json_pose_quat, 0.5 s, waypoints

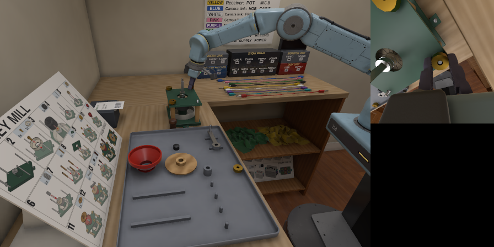R 767 -191 116, 22 -5 -97, -20 -98 0, 25. Camera 710 713 451, 8 -86 -50, -100 -9 0
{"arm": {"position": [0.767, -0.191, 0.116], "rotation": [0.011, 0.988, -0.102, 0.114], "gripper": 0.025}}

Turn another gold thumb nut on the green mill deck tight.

{"arm": {"position": [0.772, -0.191, 0.116], "rotation": [0.031, 0.955, -0.275, 0.110], "gripper": 0.015}}
